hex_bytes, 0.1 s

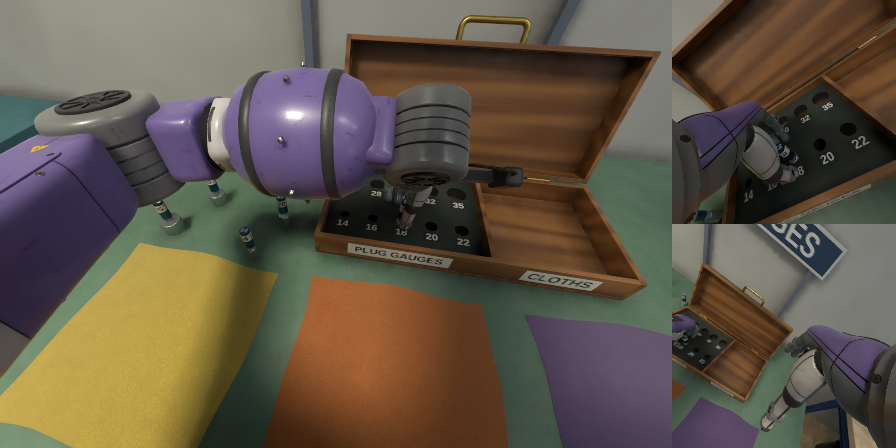R 390 -19 149, 0 100 0, 15 0 99, 96, tips 15 -12 123, 21 106 124, 4 106 125, -13 107 122. L 114 324 316, 2 100 1, -15 1 -99, 42, tips 15 -18 124, 21 -75 125, 4 -75 125, -12 -75 122. Base. Head 9 49. Camera 384, 0 75 66, 100 0 0

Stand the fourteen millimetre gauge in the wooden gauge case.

80080080080080080000080080080080080080080080080080080080080380C7CD8008008008F8800800800800800800800800800800800800800800800800800
